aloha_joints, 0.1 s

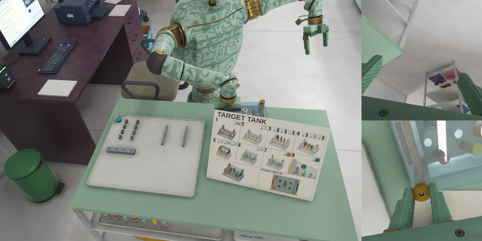R joints 119 38 -121 104 125 -82 117, 491 -197 112, 2 -1 -100, 55 83 0, 22. L joints 132 85 -107 127 119 -102 74, 428 378 231, 38 0 -92, 0 100 0, 110. Torso joints 306. Base. Camera 1189 -738 1056, -62 28 -73, 49 87 -8
[2.305, 1.482, -1.861, 2.221, 2.082, -1.786, 1.298, 1.00, 2.083, 0.660, -2.108, 1.809, 2.180, -1.438, 2.038, 0.20, 0.306, 0.000, 0.000, 0.000]

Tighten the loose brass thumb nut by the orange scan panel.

[2.305, 1.482, -1.861, 2.220, 2.082, -1.785, 1.297, 1.00, 2.133, 0.623, -2.182, 1.793, 2.223, -1.387, 2.412, 0.00, 0.306, 0.000, 0.000, 0.000]
